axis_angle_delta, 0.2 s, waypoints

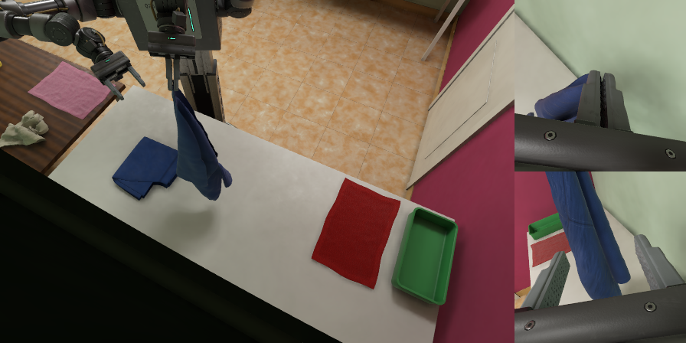R 507 -77 585, 71 66 -26, 68 -73 0, 70. L 635 109 731, 83 -2 -55, 11 -97 20, 3. Base. Camera 1158 307 1272, -45 2 -89, 2 100 1

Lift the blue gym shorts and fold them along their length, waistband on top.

right position: 0.4 -0.1 -0.2; rotation: -0.02 0.02 -1.00 2.2
left position: 0.7 -0.9 0.0; rotation: -0.87 -0.08 0.48 15.2; gripper: 0.2
base: 0.0 0.0 0.1
